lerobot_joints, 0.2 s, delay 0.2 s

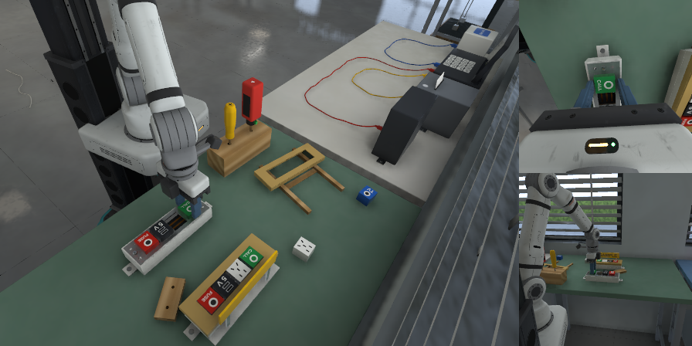R joints 38 14 122 1 44 65, 391 -257 58, 0 1 -100, 97 -23 0, 44. Torso joints 372. Camera 690 -591 631, -25 64 -72, 90 43 7
{"j1.pos": 38.1, "j2.pos": 14.3, "j3.pos": 121.6, "j4.pos": 0.8, "j5.pos": 44.3, "j6.pos": 64.6, "grip.pos": 40, "t1.pos": 371.9}

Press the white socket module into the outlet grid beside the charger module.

{"j1.pos": 38.0, "j2.pos": 13.9, "j3.pos": 121.1, "j4.pos": 0.7, "j5.pos": 45.3, "j6.pos": 64.8, "grip.pos": 45, "t1.pos": 372.1}
